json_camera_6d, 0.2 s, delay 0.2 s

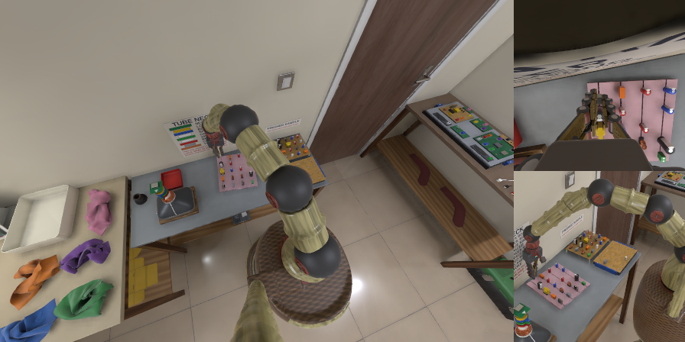R -238 -111 1103, -3 42 91, 99 -14 9, 9. Camera 998, 0 -48 -88
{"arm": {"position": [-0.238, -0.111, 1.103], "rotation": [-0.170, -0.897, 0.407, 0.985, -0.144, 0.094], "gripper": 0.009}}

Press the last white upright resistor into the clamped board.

{"arm": {"position": [-0.165, -0.117, 1.078], "rotation": [0.025, -0.906, 0.423, 1.000, 0.026, -0.003], "gripper": 0.000}}
